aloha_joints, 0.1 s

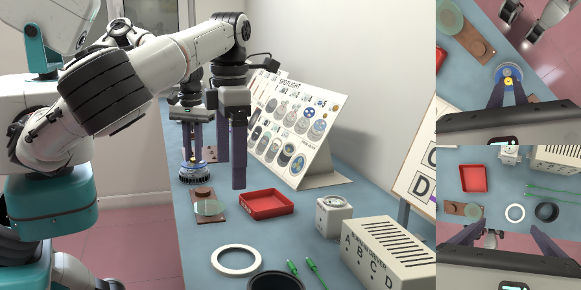R joints 147 62 -124 109 -61 100 -127, 379 -326 971, 0 0 -100, -20 -98 0, 128. L joints 127 19 -124 100 -56 68 107, 435 82 853, 0 0 -100, -69 72 0, 22. Torso joints 217. Base. Camera 103 -953 1243, 35 88 -31, 93 -38 -2
[2.219, 0.333, -2.160, 1.744, -0.985, 1.189, 1.870, 0.17, 2.568, 1.084, -2.166, 1.896, -1.070, 1.737, -2.225, 1.00, 0.217, 0.000, 0.000, 0.000]

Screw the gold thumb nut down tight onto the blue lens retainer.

[2.149, 0.366, -2.089, 1.750, -1.064, 1.234, 1.434, 0.10, 2.566, 1.081, -2.166, 1.892, -1.070, 1.737, -2.227, 1.00, 0.216, 0.000, 0.000, 0.000]
